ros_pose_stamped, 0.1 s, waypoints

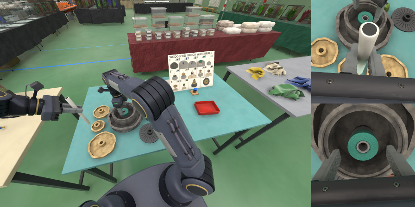R 517 8 106, 0 0 -100, 94 -35 0, 74. L 477 195 225, 19 -74 -64, -97 -25 0, 15. Base. Head -21 47. Camera 47 -28 606, 63 -25 -73, -37 -93 0
right_pose: {position: {x: 0.5165, y: 0.0081, z: 0.1059}, orientation: {x: 0.820, y: 0.572, z: 0.000, w: 0.002}}
right_gripper: {position: 0.0743}
left_pose: {position: {x: 0.4765, y: 0.1950, z: 0.2250}, orientation: {x: 0.717, y: -0.554, z: 0.334, w: 0.260}}
left_gripper: {position: 0.0148}
base: {forward: 0.0000, left: 0.0000, turn_left: 0.000}
head: {pan: -0.375, tilt: 0.820}

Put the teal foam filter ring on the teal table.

right_pose: {position: {x: 0.5163, y: 0.0085, z: 0.0801}, orientation: {x: 0.820, y: 0.572, z: 0.000, w: 0.002}}
left_pose: {position: {x: 0.4768, y: 0.1952, z: 0.2249}, orientation: {x: 0.717, y: -0.556, z: 0.332, w: 0.258}}
left_gripper: {position: 0.0014}
base: {forward: 0.0001, left: 0.0007, turn_left: 0.000}
